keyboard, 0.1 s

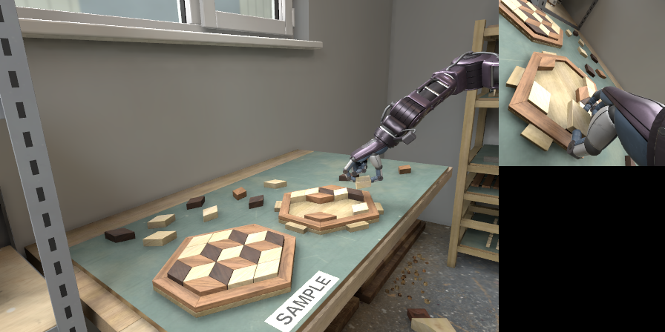R 282 284 821, -1 100 -1, -98 0 22, 21, tips 14 16 91, 14 61 92, 5 38 53, -9 34 48, -18 34 43. Base. Camera 359, -1 26 97, 100 5 0

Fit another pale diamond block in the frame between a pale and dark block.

> a8 f5 s8 x15
